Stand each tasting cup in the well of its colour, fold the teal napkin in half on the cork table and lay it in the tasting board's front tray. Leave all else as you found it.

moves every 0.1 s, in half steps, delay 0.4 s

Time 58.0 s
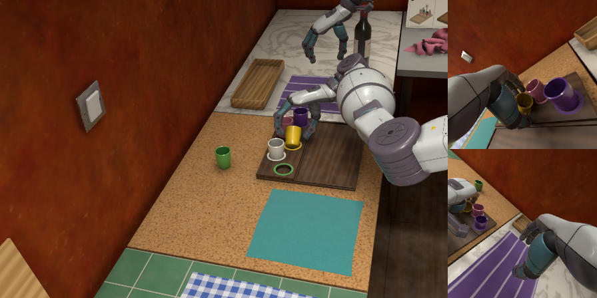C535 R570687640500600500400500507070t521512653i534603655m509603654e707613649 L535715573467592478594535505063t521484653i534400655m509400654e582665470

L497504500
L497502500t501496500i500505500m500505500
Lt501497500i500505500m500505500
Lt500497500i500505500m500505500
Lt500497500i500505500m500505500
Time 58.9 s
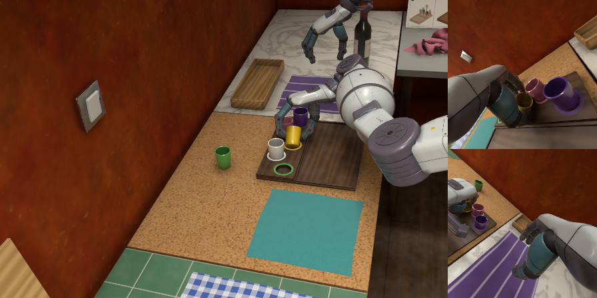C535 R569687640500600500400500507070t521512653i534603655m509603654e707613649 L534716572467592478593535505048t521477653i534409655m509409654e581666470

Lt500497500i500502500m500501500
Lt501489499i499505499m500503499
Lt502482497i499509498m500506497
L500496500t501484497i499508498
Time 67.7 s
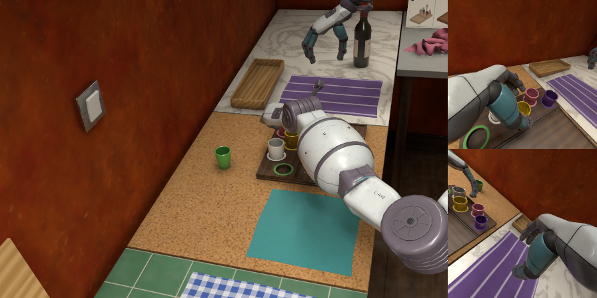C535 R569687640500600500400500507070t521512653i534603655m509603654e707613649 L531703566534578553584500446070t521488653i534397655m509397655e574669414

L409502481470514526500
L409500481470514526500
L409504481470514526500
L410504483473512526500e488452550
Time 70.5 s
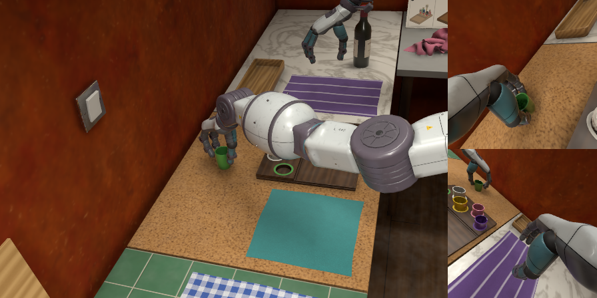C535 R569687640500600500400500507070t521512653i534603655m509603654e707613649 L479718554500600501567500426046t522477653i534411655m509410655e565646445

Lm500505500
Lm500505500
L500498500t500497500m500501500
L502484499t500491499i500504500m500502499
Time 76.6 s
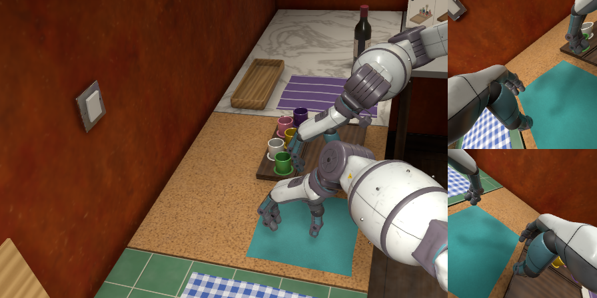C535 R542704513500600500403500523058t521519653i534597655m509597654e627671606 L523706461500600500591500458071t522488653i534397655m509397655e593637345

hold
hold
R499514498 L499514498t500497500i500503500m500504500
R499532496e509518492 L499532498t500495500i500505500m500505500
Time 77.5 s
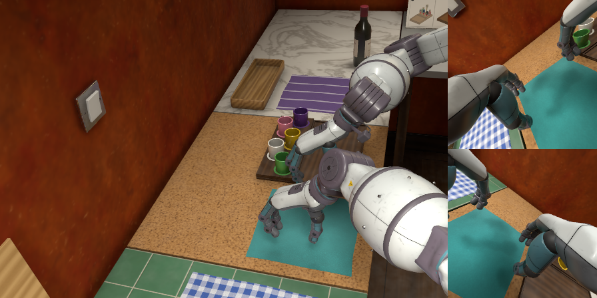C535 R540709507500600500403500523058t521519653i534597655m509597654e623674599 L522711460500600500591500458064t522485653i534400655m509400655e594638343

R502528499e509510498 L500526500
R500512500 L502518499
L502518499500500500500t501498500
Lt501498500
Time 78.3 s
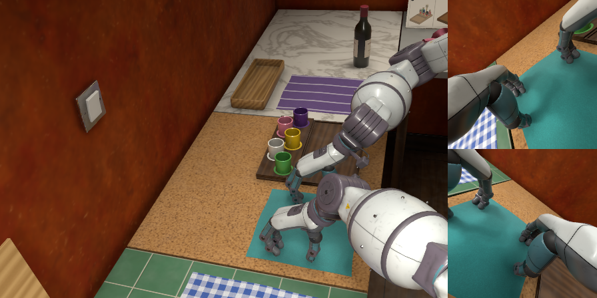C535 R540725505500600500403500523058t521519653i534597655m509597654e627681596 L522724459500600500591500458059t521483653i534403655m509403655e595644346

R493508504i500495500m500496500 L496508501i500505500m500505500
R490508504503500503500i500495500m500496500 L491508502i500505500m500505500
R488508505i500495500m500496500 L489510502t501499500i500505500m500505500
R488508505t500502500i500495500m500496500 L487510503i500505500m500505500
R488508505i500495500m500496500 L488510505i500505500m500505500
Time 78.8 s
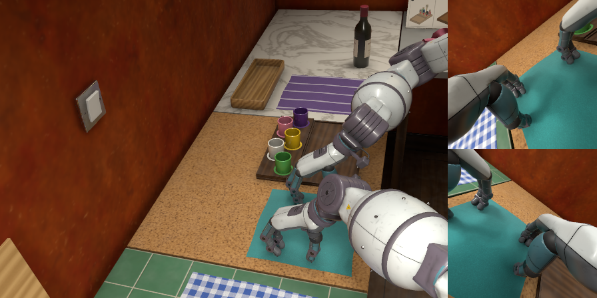C535 R540724505499600500403499523055t521519653i534594655m509594654e627681597 L522724459499600501591501458055t521483653i534407655m509406654e595645346

R487508503t500503500i500495500m500496500 L490508504t501497500i500505500m500505500
R487508503t500503500i500495500m500496500 L490508504t501496500i500505500m500505500
R488508505t500504500i500495500m500496500 L490508504i500505500m500505500
R488508505t501504500i500495500m500496500 L490508504t501495500i500505500m500505500
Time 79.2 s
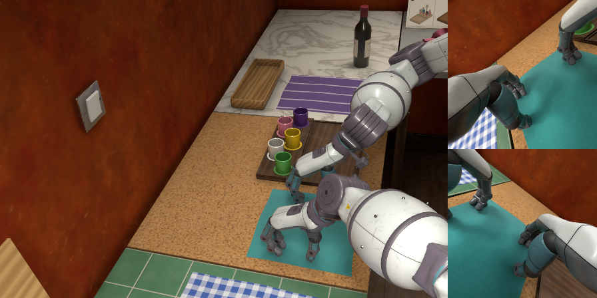C535 R539724506498600500403498523052t521516653i534588655m509590654e627681597 L521724460499600501591501458053t521486653i534413655m509412654e594645346

R488508505i500495500m500496500 L490508504i500505500m500505500
R488508505t500505500i500495500m500496500 L490508504t501494500i500505500m500505500
R488508505i500495500m500496500 L490508504i500506500m500505500
R488508505i500495500m500496500 L490508504i500506500m500505500
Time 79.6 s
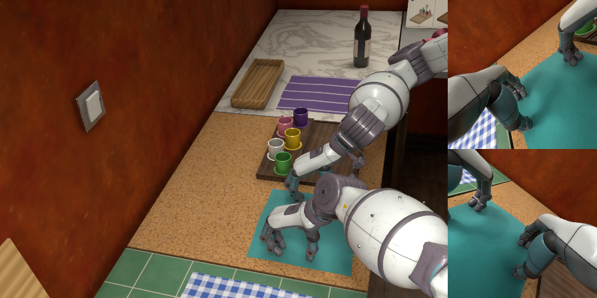C535 R537725506499600500403499523052t521511653i534582655m509585654e626680596 L520724460499600500591501458052t520491653i534419655m509418655e594645347

R488508505i500495500m500496500 L490508504i500506500m500505500e497498503
R488508505i500495500m500496500 L490508504i500506500m500505500
R490508504i500495500m500496500 L490508504i500506500m500505500
R490508504i500495500m500496500 L491508502i500506500m500505500
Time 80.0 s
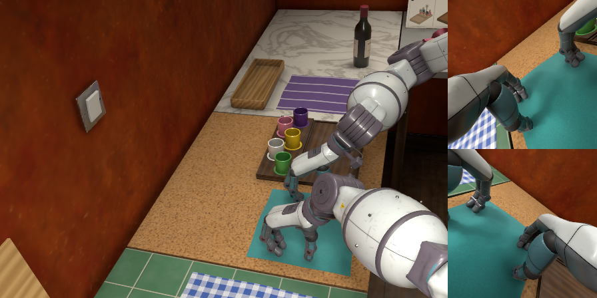C535 R536725506498600500403498523049t521509653i534576655m509580654e626680596 L518724461498600501591502458047t521492653i534425655m509424655e593645348

R490508504i500495500m500496500 L491508502i500506500m500505500
R490508504i500495500m500496500 L493508504i500506499m500505500
R490508504i500495500m500496500 L491508505m500505500
R490508504i500495499m500496500 L490508504t501488500m500501499
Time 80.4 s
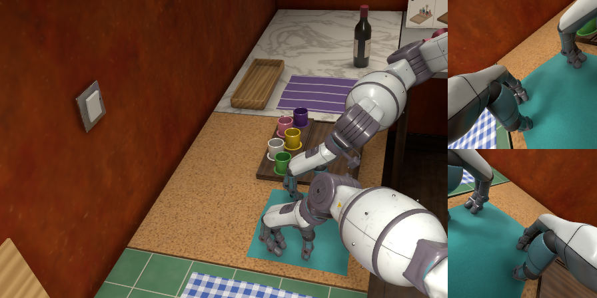C535 R534725507498600500403498523044t521508653i534570655m509575654e625680596 L517724462498600501591502458040t521491653i534432655m509430655e592645349

R488508505m500496500 L490508504t501482500i499504499m500503498
R488508505t501507500m500495500 L490508504t501476499i498506498m499504497
R488508505m500495500 L488508505t501475498i498507497m499506497
R488508505m500495500 L488508505t501477498m499506498
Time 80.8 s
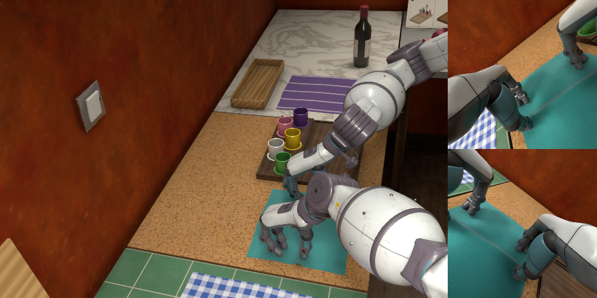C535 R533725507498600501403498523038t521508653i534563655m509571654e625679596 L516724462498600501591502458033t521492653i534439654m509436655e592645349

R490508504m500495500 L488508505t501482498i500502499m500505499
R491508502t501517500i499500500m500499499
Rt501523499i498496499m499498498 Lt502488498
Rt502528498i498494498m499496497 Lt502487498
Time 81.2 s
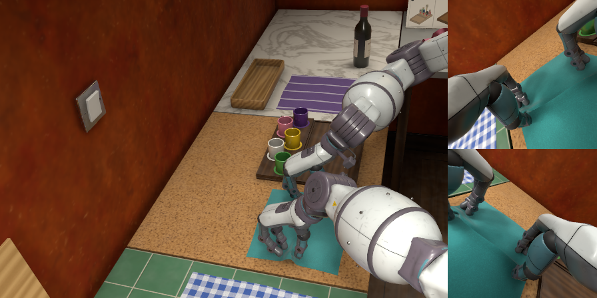C535 R532725507498600501403498523034t521508653i534560654m509565654e624679595 L515724462499600500591501458017t521480653i532445652m508441652e591645350

Rt502525497m499494498
R496504501500500500500t502520498m500494499 L497504500500500500500
R497502500t501513498
Rt501509499 Lt500489498
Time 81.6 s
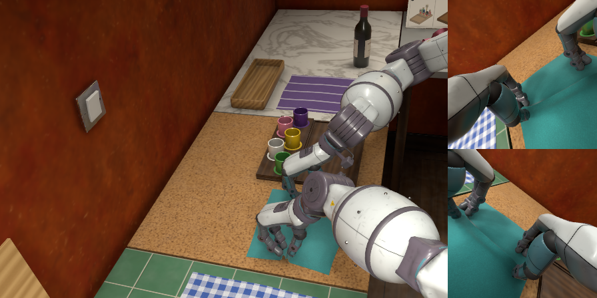C535 R531725507498600501403498523028t520512653i533560654m509561653e624679595 L514724463498600501591502458004t521470652i532447651m508444652e590645351

Rt500506499
Rt500506499 L498502501
Rt500506499
Lt500491498
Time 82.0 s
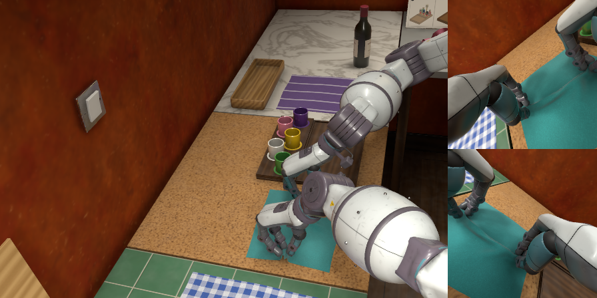C535 R531725507499600500403499523000t522536652i532554652m508555652e624679595 L514724463499600500591501457002t522468652i532446652m509443653e590645351

Lm499505498
R498502501t500506498 L498504501
R497504503 L497506503501500502500
R498506504500500503500 L496506501503500503500
R497504503 L496506501
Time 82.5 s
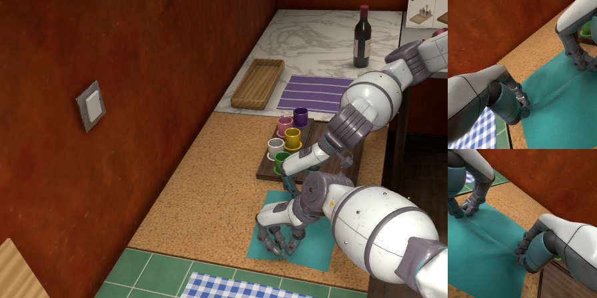C535 R531725507498600500403498523000t522538652i532556652m508555652e624679595 L514724463499600500591502458001t523465652i532446652m509441653e590645351

hold
Rt500505499 Li499501500
R498502501 L497504500
hold
R498500501 L497502500
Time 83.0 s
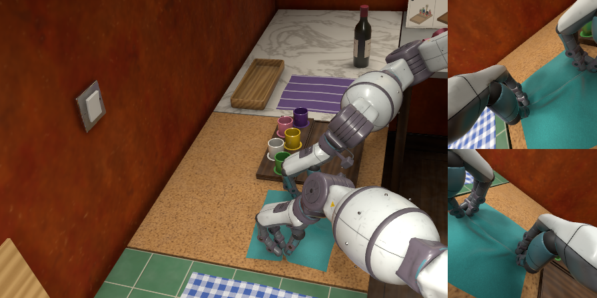C535 R530725507497600500403497523000t523539651i532556653m508555652e624679596 L514724463498600501590503457000t523464652i532445652m508445652e591645350

R498498501 L497500500
R498494501 L497496500
R500488500 L500490500
R502482499 L500482500
R502478499 L500478500
R500478500 L500476500
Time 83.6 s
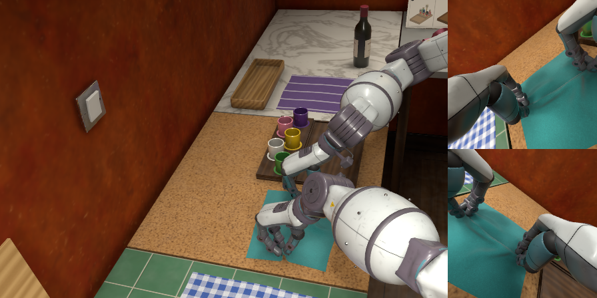C535 R530725508497600500403497523000t523539651i532556653m508555652e624679596 L513724463497600502590503458000t523463652i532445652m508445652e591645350

R498482501 L500482500
R500488500 L500488500
L500494500
hold
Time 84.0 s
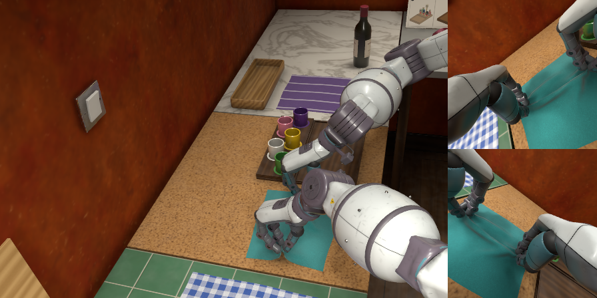C535 R530721508497600500403497523000t523540651i532556653m508555652e623678596 L513721463497600502591503458000t523462652i532444653m508445652e591644350

hold
hold
R500486500 L500488500
R500472500 L500472500
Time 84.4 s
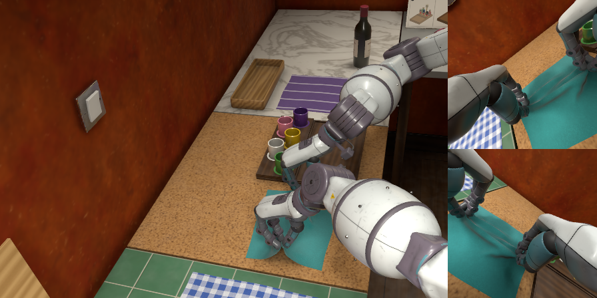C535 R530718508497600500403497523000t523540651i532555652m508555652e622676596 L513718463497600502590503458000t523462652i532444653m508445652e591643349

R500456500 L500456500e498476494
R501452502 L502452499e496472493
R500446503 L500448497
R501450502 L500450497
R500446500e485484498 L498446501
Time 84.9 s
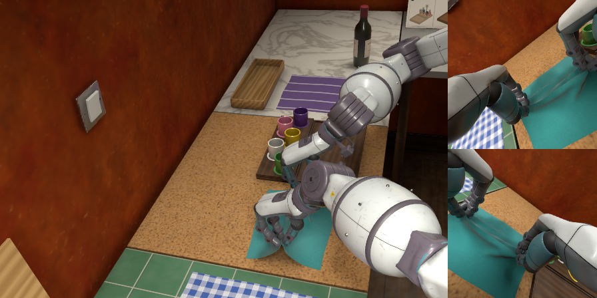C535 R530716508497600500403497523000t523540651i532555652m508555652e622675597 L513716463497600502591503458000t523462652i532444653m508445652e591642349

R500448500 L500448500
R500456500 L500456500
R500464500 L500464500
R500480500502500499500 L500480500
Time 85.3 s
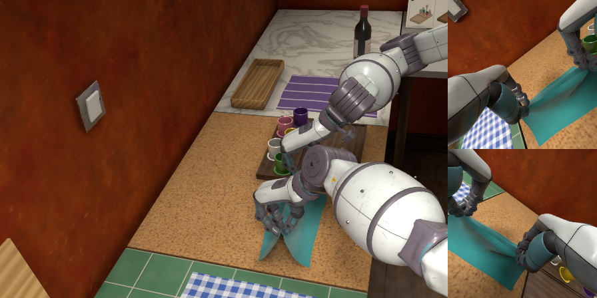C535 R530705508497600500403497523000t523540651i532555652m508555652e619671598 L513706463497600502591504458000t523462652i532444653m508445652e590637348

R502494499 L502492499
R509508498 L510506496
R519516494e505494509 L519516494
R529524491e503484516 L528524489
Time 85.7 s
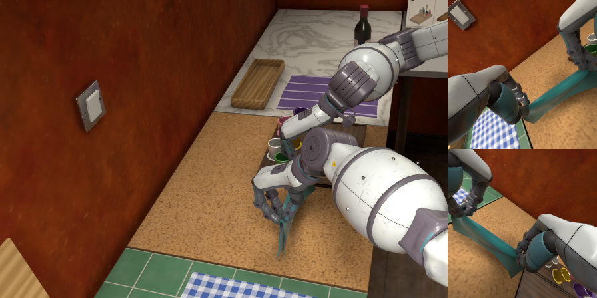C535 R530696508497600500403497523000t523540651i532555652m508555652e617668598 L513696463497600502590503458000t523462652i532444653m508445652e590634347

R534526487e505490512 L534526487
R538530486 L538532486
R538530486 L538530486
R536530487 L538532486e518504481
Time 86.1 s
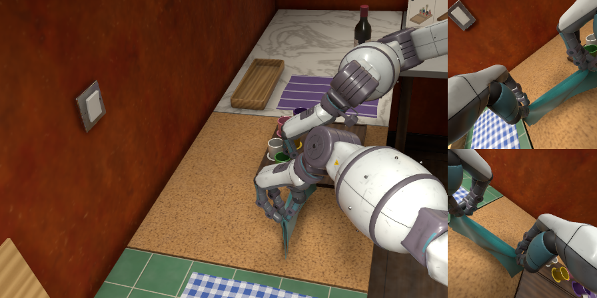C535 R532697507497600501403497523000t523540651i532555652m508555652e617668598 L515697462497600502590503458000t523462652i532444653m508445652e591634346

R536532487 L538532488
R536532487 L535532488
R535532488e510502505 L534532487
R535536488e502488509 L535534488
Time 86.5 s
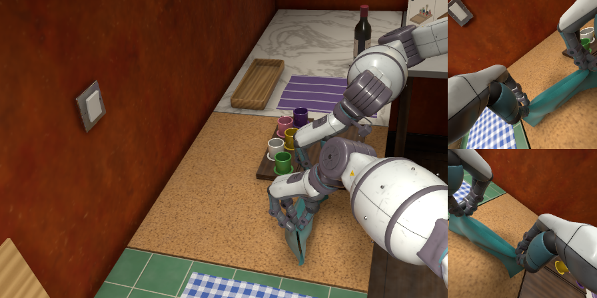C535 R539702505497600501403497523000t523540651i532555652m508555652e618668600 L522702460497600502590503458000t523462652i532444653m508445652e595636342

R534534487e502494506 L535536488
R534536487e508510501 L534538487
R532536488 L532538488
R530536489 L530536489
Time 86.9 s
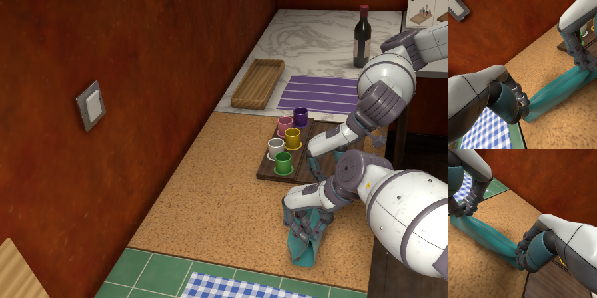C535 R547709502497600501403497523000t523540651i532555652m508555652e621671600 L530709457497600502591503458000t523462652i532444653m508445652e599637339

R530534489 L530536489
R526528490e501502502 L526528490
R522524492e490484504 L522524492
R512514495e490482504 L512514495
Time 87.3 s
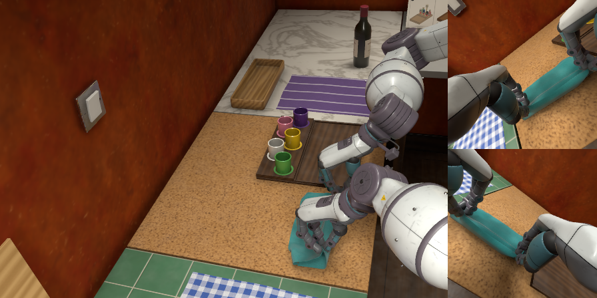C535 R554716500497600501403497523000t523540651i532555652m508555652e622672601 L536716455497600502591503458000t523462652i532444653m508445652e603639336

Re496492501
hold
hold
L500500500
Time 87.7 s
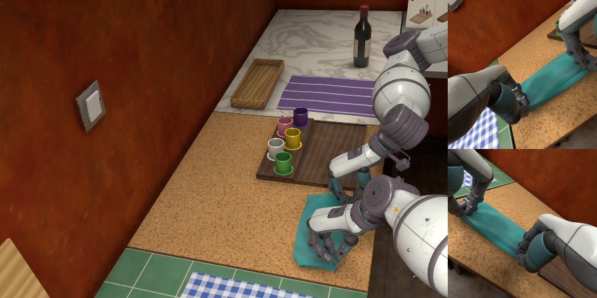C535 R559722498497600501403497523000t523540651i532555652m508555652e623672601 L542722453497600502590503458000t523462652i532444653m508445652e606642334

hold
hold
Lm500501499
Rt499498500i502508502m501508501 Lt499499499i501492502m501491501
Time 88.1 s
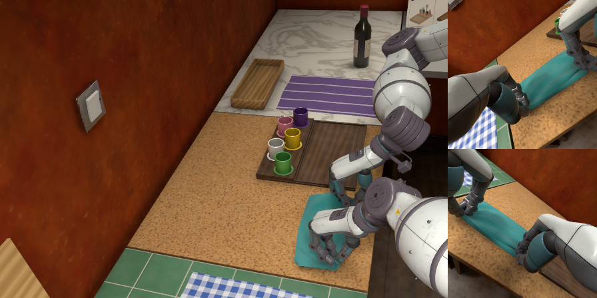C535 R560723498497600501403497523000t523540651i532555652m509555652e622671601 L542723453497600502591503458000t523462652i532444653m508445652e607642334

R502502499t499488502i504523504m501525503 Lt499509501i502479504m501475503
Rt498482502i503534503m501531503 L502500499t499516502i503466503m501462504
Rt499484502i501529502m500530502 Lt499516502i502471501m500471501
Ri498516499m499519500 Li499483499m500483500
Rt500496500i498509498 Li499491499
Ri499505499 Lm500498500
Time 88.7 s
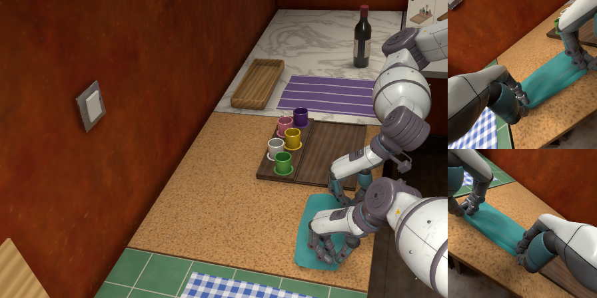C535 R560723498497600501403497523004t522538651i534562654m509563653e623671601 L543723453497600502591503458005t522462651i533438654m509436653e607642334

hold
hold
hold
L500502500
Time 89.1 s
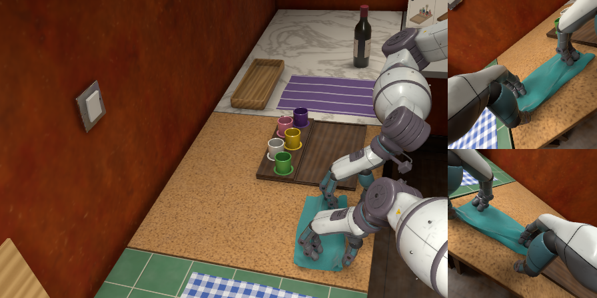C535 R560723498497600501403497523049t521523653i534590655m509594655e623672601 L543723453497600502591503458049t521478653i534409655m509407655e607642334

R503502500 L503502500
R504502499 L504502499
R504500499 L504500499
R504498499 L504498499
R506496498 L506496498
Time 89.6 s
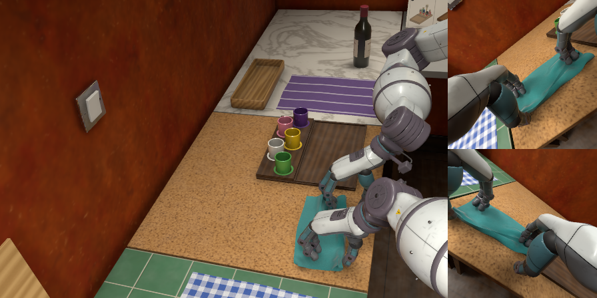C535 R560723498497600501403497523052t521522653i534594655m509595655e623672601 L543723453497600502591503458052t521479653i534406655m509406655e607642334

R506496498 L506496498
R507494496 L509494498
R507486496e491488502 L509486498
R509478498e484476503 L509478498
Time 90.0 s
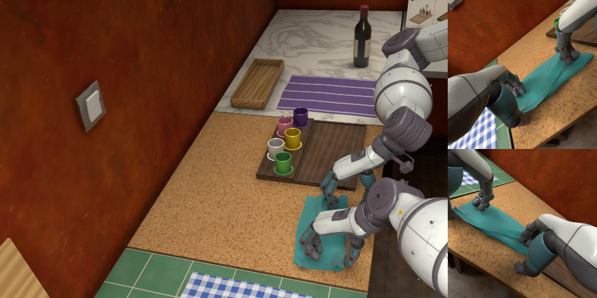C535 R561723497497600501403497523052t521522653i534594655m509595655e623672601 L544723452497600502591503458052t521479653i534406655m509406655e607642334

R507476499e481470506 L506476498
R507480499e483472504 L506480498
R504488499e489482502 L503488497
Re494492500 L502494499
